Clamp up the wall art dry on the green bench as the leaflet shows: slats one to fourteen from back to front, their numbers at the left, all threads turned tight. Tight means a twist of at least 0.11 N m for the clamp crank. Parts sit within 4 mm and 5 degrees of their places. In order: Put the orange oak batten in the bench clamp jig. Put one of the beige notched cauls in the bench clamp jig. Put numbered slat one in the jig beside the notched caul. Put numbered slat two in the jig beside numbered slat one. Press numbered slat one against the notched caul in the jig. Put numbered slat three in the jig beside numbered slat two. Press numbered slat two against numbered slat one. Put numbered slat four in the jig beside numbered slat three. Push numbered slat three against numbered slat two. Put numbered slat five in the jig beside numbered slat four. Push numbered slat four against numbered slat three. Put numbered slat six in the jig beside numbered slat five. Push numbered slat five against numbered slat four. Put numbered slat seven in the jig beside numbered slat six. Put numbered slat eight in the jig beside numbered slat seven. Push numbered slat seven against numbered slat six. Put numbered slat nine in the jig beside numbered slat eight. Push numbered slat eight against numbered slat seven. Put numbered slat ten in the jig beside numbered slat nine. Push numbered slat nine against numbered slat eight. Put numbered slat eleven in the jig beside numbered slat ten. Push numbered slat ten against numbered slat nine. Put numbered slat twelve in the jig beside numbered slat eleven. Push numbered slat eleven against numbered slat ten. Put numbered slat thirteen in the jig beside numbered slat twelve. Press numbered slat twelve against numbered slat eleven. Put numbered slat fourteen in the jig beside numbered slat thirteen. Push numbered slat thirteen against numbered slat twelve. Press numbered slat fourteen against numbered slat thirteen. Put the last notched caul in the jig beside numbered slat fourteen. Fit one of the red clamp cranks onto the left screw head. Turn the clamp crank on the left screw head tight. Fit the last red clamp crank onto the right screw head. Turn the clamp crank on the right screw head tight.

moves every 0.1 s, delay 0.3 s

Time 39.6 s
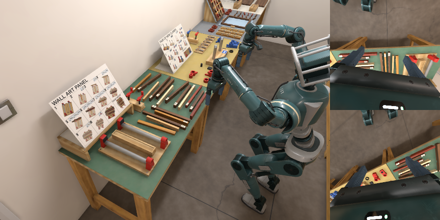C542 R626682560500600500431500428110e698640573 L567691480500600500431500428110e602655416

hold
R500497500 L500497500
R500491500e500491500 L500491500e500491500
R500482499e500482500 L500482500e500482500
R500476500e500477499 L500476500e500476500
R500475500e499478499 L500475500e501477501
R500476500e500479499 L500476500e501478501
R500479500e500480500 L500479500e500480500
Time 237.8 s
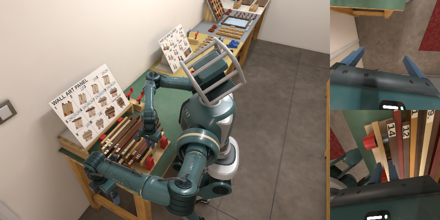C542 R483734435500600500411500546018e484680510 L444709353500600500578500438110e513648323

R508483560
R509485564
R510486564
R509486564
R509486565
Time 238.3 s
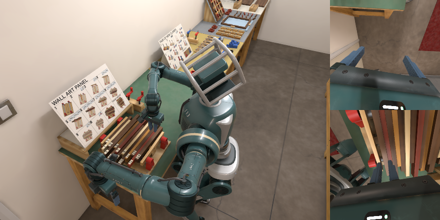C542 R487724462499600500411500546018e493675536 L444709353500600500578500438110e513648323

R509486564
R509486565
R509486565e561500539
R509487565
R509487560
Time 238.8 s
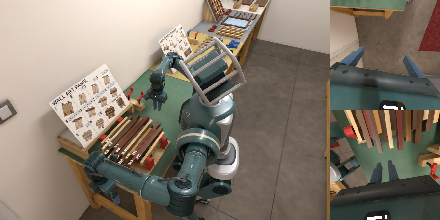C542 R491716496499600500411499546018e518676564 L444709353500600500578500438110e513648323

R508489553
R505492537
R502496521
R500499508
R500500502500500500500
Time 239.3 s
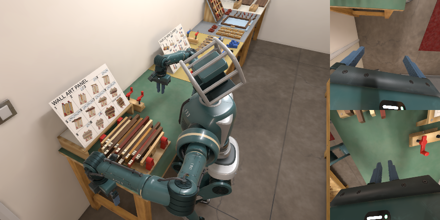C542 R495710524499600500411500546018e545678576 L444709353500600500578500438110e513648323

hold
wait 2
L499500500
L497501500500501502500
L494502501500503504500
L491502502501504507500
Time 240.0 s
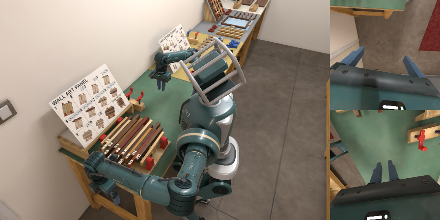C542 R496710526500600500411500546018e547678576 L444709353500600500578500438110e513648323

L487502503501505509500e502504497
L484503504501507511500e502502498
L481502506501508513500e503503497
L479501508501510515500e503507496
L477499510501512517500e503509495
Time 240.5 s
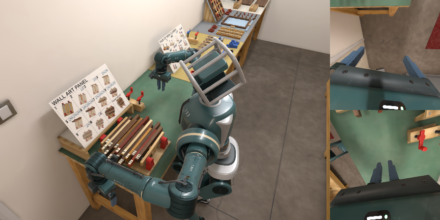C542 R495709526500600500411500546018e547678576 L439710354489599501574509433110e514649322

L474496513501513520500e503510495
L473492517501515522500e503510495
L473488521501517524500e503511495
L475483526500518525500e503512494
L477479530500520528500e503514494
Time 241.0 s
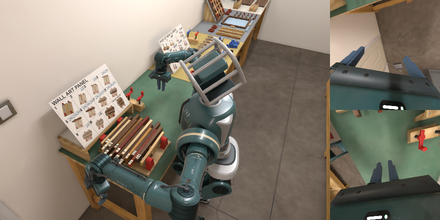C542 R496710526500600500411500546018e547678576 L427709360460591508551530420110e515654319

L479473533500521530500e503515494
L482466535499523533500e503518493
L485458532497523537500e503520493
L486452524495521541500
R500500500 L487451515491518543500
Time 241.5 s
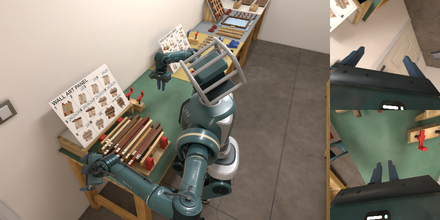C542 R496710526500600500411500546018e547678576 L414698375428562530500543410110e517661316

L490454509488516544500
L495457509485514545500
L502462515483513544500
L508469523481514544500
L515477530479514544500
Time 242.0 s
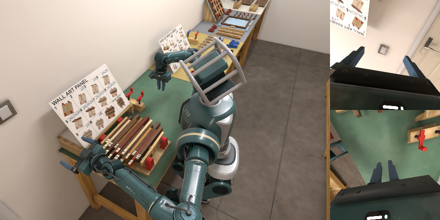C542 R495710526500600500411500546018e547678576 L408674385416507554446504416110e517674314

Re500500499 L522485537478515545500e479524507
L528492543477517545500e475520509
L532502547477518544500e474515511
L535514548476518543500e473510513
L536523546475519542500e472506515
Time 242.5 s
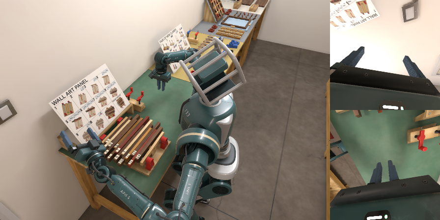C542 R495709526500600500411500546018e547678576 L416661401445473579454431444110e507688316

L536531542474521541500e472502516
L533538537473522540500e472497517
L528544529473522538500e474494517
L523547521472523537500e474489518
Re501498500 L516548511472523534500e477485517
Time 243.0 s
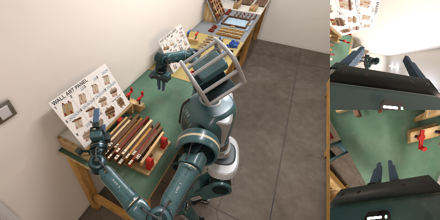C542 R495709526500600500411500546018e547678576 L435672425496492600513401493110e492691324

L510547503472522532500e479483517
L503543494472521529500e482484517
L496539487471520526500e483481518
L490532482472518523500e485480517
L487524478473517521500e489481514
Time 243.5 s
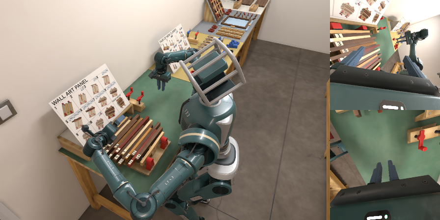C542 R495709526500600500411500546018e547678576 L444697432524549584572433518110e480683333

L485518475474515519500e491480513
L483512474476513516500e493482512
L483506474477511513500e494483512
L484501475479508511500e496484510
L486498478482507510500e497484509
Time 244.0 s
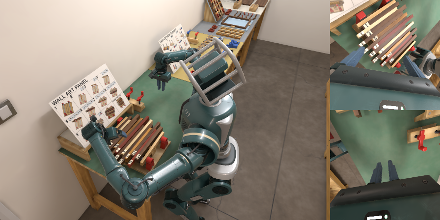C542 R495709526500600500411500546018e547678576 L438711420517590541596476513110e474673341

L488496481485505508500
L490496485488504506500
L492496488491503504500
L495497493494502503500
L498498496
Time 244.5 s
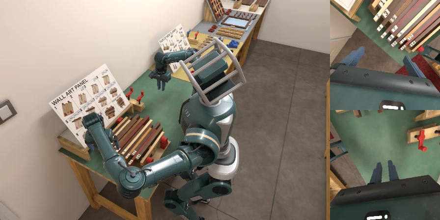C542 R495709526500600500411500546018e547678576 L430710408503600507600496504110e473666345

L500500499
hold
hold
L500502503500500500460
L501505507500500500460
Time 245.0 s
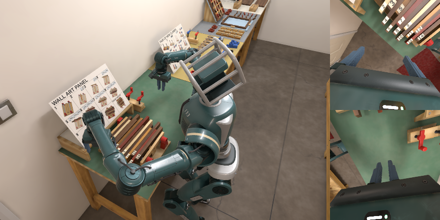C542 R495709526500600500411500546018e547678576 L428709406500600500600500502110e473665346

L501512517500500500460
L501518527500500500460
L502523534500500500460
L502526536500500499462
L502524534e487504525
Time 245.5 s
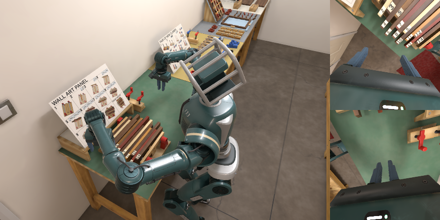C542 R495709526500600500411500546018e547678576 L429714412500600500600500502082e470666350

L502521531
L502514521
L500508511
L499503504
hold
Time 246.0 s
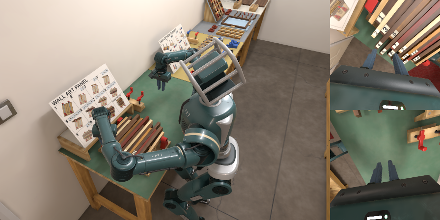C542 R495709526500600500411500546018e547678576 L430725429501600500600499501044e463669362

hold
hold
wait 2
B499496494
B499489484
B498481473
